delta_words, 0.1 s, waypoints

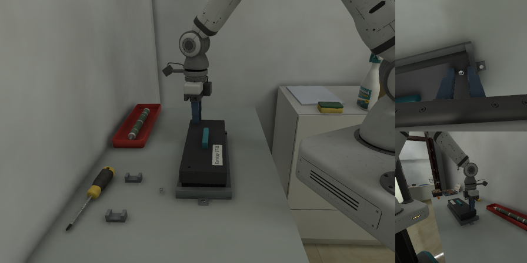R -10 341 821, 0 100 0, 21 0 98, 20. Base. Camera 422, -1 43 90, 100 2 0

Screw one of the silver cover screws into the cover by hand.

R up 15 tipaway 0 B500500500
